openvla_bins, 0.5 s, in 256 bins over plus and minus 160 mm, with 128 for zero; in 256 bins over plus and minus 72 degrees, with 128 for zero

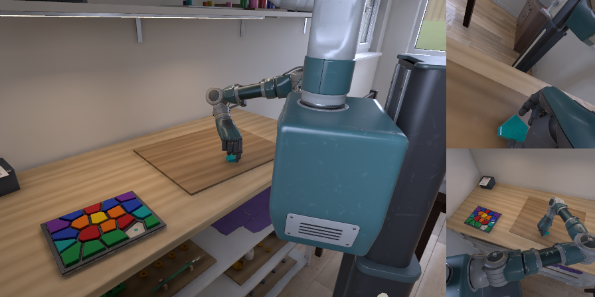R 37 26 1068, -1 91 42, 45 38 -81, 28, tips 15 17 124, 15 76 125, 6 44 75, -10 40 66, -21 39 59. Base. Camera 503, 2 -91 -42

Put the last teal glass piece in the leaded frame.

128 129 128 128 128 128 50 128 133 128 128 123 128 128 128 127 128 128 128 128 128 128 128 128 128
